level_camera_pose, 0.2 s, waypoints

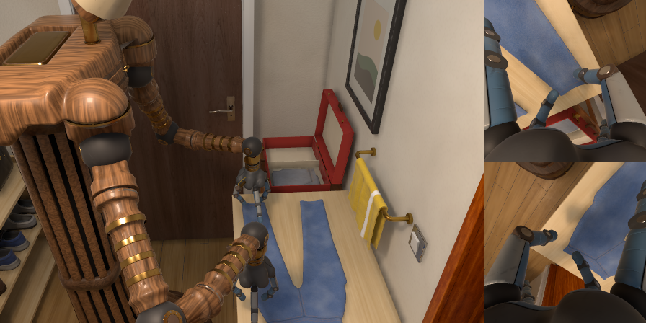R 28 1174 871, -1 100 -1, 100 1 0, 49, tips 0 -35 179, 146 0 158, 0 34 179, -144 0 159. L 33 1203 1385, 0 100 0, -97 0 -23, 49, tips 0 35 179, 143 0 161, 0 -34 178, -146 0 158. Base. Camera 1341, 0 58 81, 100 1 0
R507794468499600499600501500049t500500500i500500500m500500500r500500500 L508801596500600500403500477049t500500500i500500500m500500500r500500500 B500500500

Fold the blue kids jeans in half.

R509796469500600500600500501050i501500500r499500499 L507801595500600500402500481049t500500499i505500496
